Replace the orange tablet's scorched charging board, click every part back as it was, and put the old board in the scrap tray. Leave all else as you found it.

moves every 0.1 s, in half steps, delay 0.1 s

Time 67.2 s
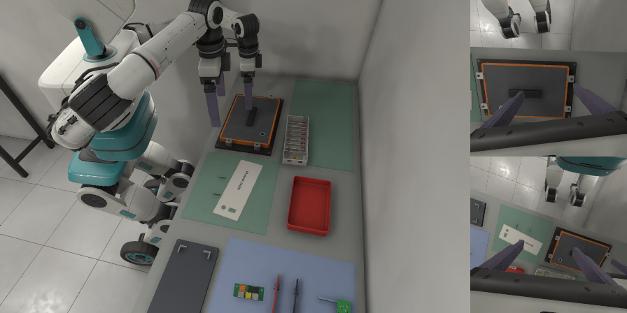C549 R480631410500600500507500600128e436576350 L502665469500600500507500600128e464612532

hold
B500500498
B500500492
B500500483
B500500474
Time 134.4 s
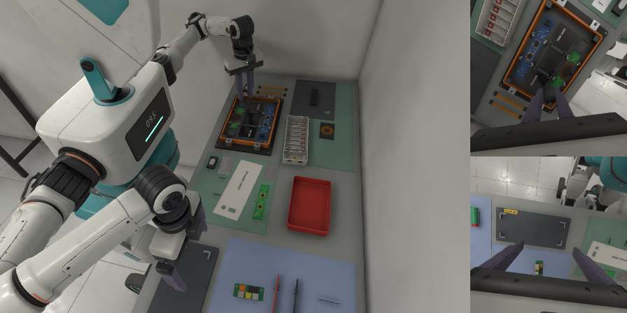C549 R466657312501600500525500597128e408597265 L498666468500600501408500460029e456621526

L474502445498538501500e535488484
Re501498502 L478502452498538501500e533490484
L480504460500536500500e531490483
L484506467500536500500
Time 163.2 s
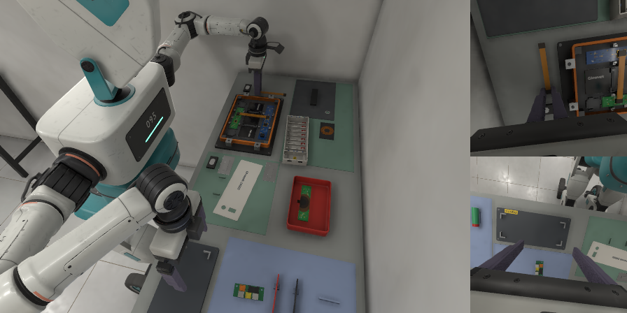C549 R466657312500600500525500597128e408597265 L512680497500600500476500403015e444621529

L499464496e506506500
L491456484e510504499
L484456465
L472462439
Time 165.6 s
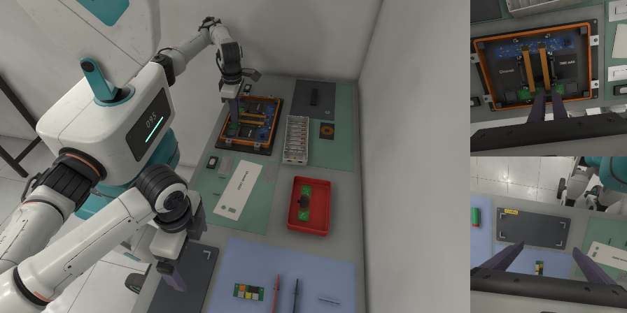C549 R466657312500600500525500597128e408597265 L489677449500600500476500403015e469623520

hold
L500500500500500500510
L500500500500500500504
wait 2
L500494500
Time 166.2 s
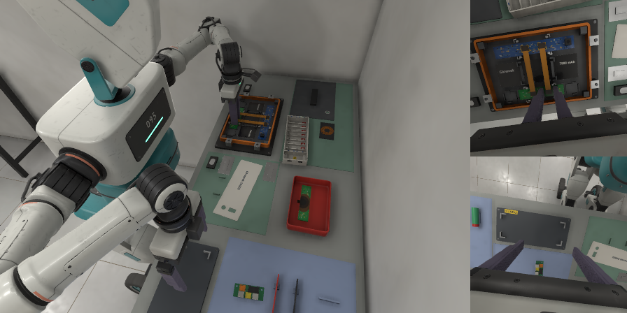C549 R466657312500600500525500597128e408597265 L489677449500600500476500403025e469623520

L500482500
L506478498500500500481e505490495
L519482495e512490492
L535490492
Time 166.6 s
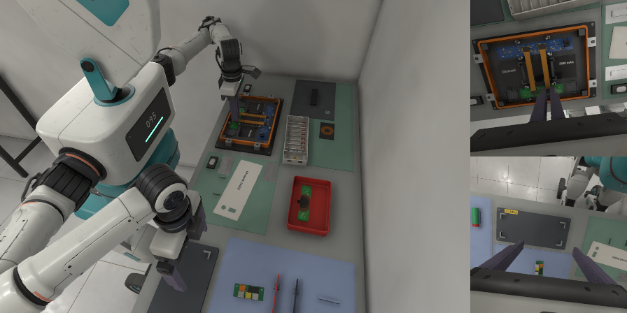C549 R466657312500600500525500597128e408597265 L489674449500600500476500403000e470622520

L553498487
L554504487
L543512490
L526512495
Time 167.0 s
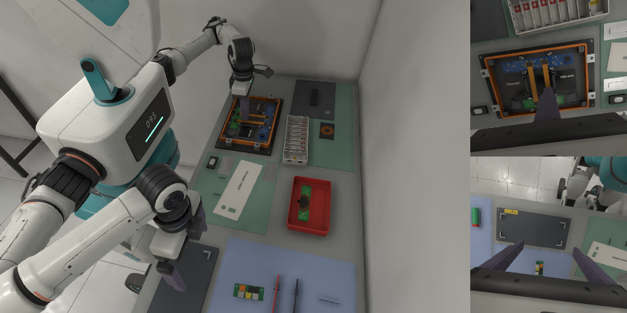C549 R466657312500600500525500597128e408597265 L499673446500600500476500403000e476622516

L510506497
hold
hold
hold
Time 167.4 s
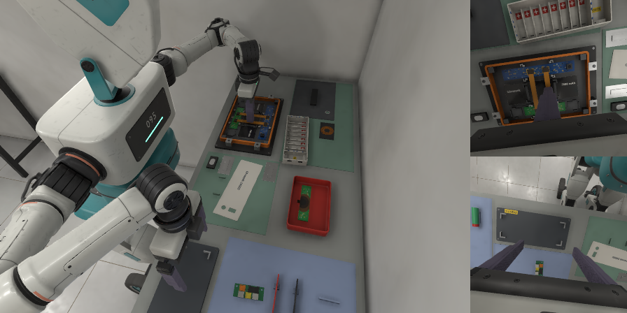C549 R466657312500600500525500597128e408597265 L502674446500600500476500403000e477623515

L500508500
L500514500
L500520500
L500524500
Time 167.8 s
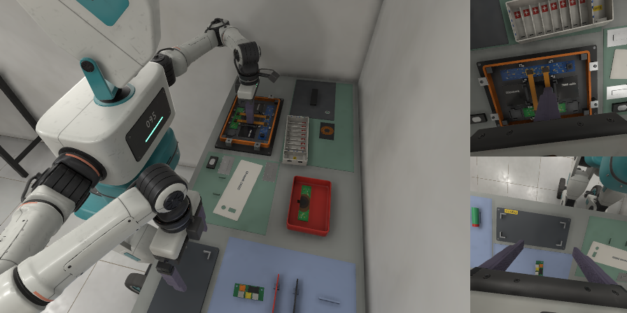C549 R466657312500600500525500597128e408597265 L502676446500600500476500403000e477623515

L501526502
hold
hold
hold
L501512502
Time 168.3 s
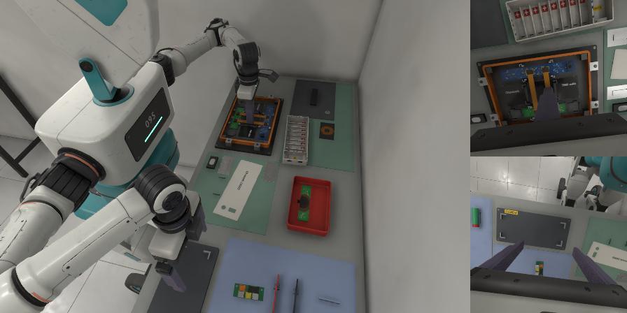C549 R466657312500600500525500597128e408597265 L502676446501600500476500403000e477623515

L500498500
L500484500
L501470504500500500540
L501460518500500500540
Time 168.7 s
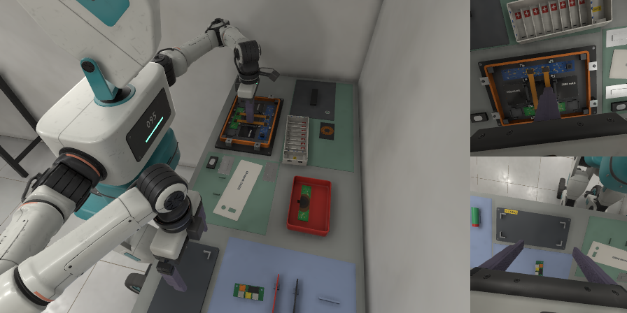C549 R466657312500600500525500597128e408597265 L502674446500600500476500403000e477623515

L498460538500500500540
L497474561500500500540
L498488580500500500540
L498496590500500500538
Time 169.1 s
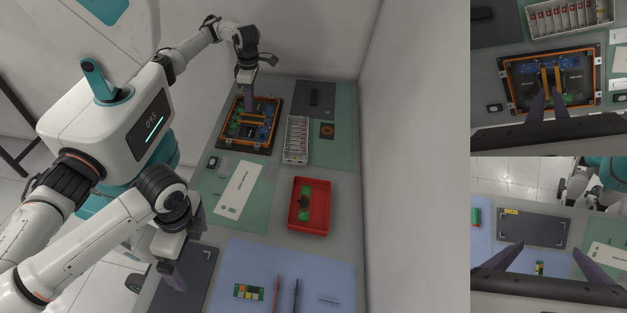C549 R466657312500600500525500597128e408597265 L502667456500600500476500403030e471621519

L499498592
L498498590
L498500590
L498502590
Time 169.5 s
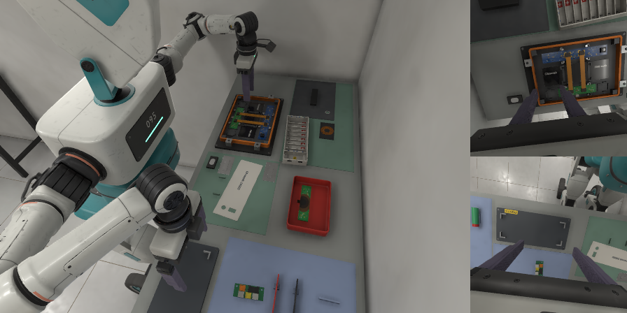C549 R466657312500600500525500597128e408597265 L502666476500600499476499403057e453621527

L498506590e441506512
L498518590e445510511
L497530586
L499540569502502499500
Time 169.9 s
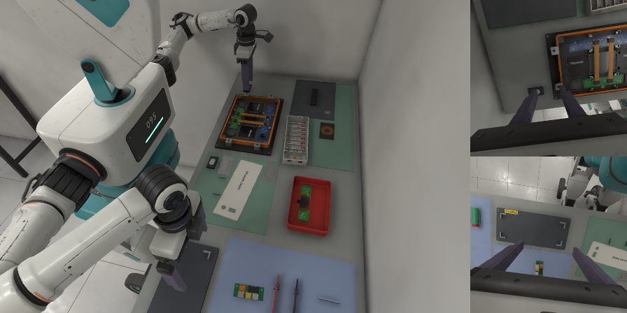C549 R466657312500600500525500597128e408597265 L501669496500600499476499403057e439622530

L499542548
L500526523
L500508506
hold
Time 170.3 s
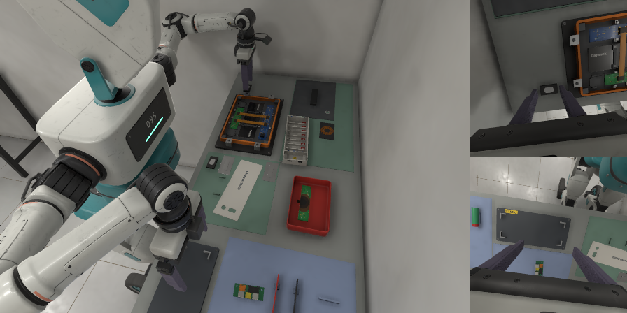C549 R466657312500600500525500597128e408597265 L501676505500600500475499403057e432622531

hold
hold
hold
L500510500
L500520500
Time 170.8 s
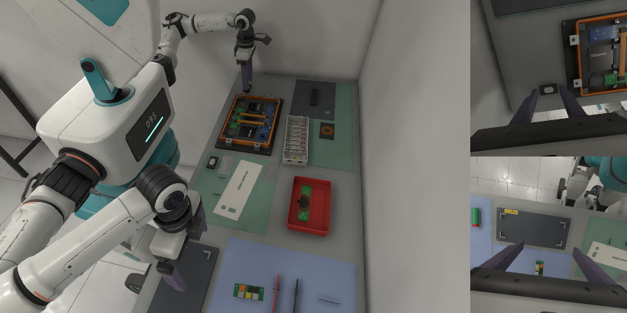C549 R466657312500600500525500597128e408597265 L501676505500600500475500403057e432622531

L500520500
L500514500
L500508500
hold
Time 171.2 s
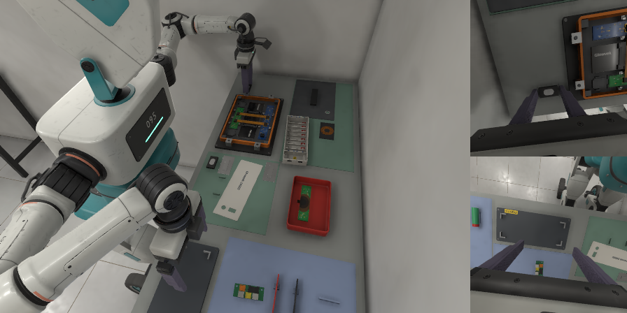C549 R466657312500600500525500597128e408597265 L501680505500600500475500403057e431622531

hold
L500500500500500500460
L500500500500500500460
L500500500500500500460
hold
L500500500500500500490
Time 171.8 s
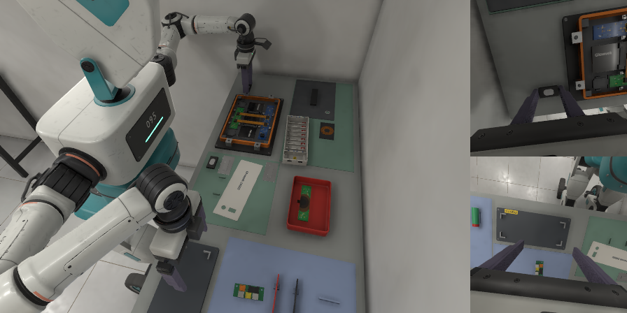C549 R466657312500600500525500597128e408597265 L501680505500600500475500403049e431622531

L500500500500500500490
L500500500500500500490
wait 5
L500494500
L500486500
L500478500
L501472496
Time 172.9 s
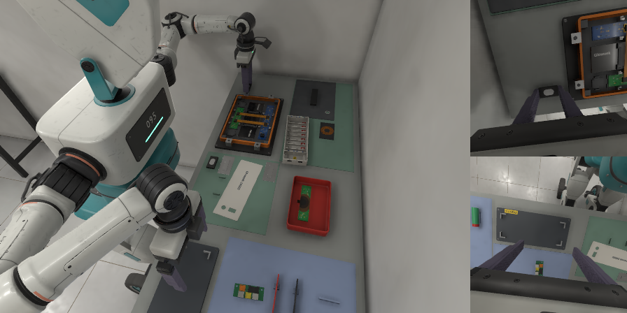C549 R466657312500600500525500597128e408597265 L501679505500600500475500403049e431622531

L496462480
L492456457
L486460429
L482472407
